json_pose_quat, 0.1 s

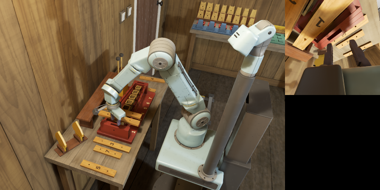R 459 111 142, 0 0 -100, -89 46 0, 40. Base. Camera 59 870 979, 24 -75 -62, -94 -35 5
{"arm": {"position": [0.459, 0.111, 0.142], "rotation": [0.000, 0.521, -0.853, 0.001], "gripper": 0.040}, "base": [0.000, 0.000, 0.000]}

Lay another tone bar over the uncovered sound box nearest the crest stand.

{"arm": {"position": [0.460, 0.120, 0.143], "rotation": [0.000, 0.415, -0.910, 0.001]}}
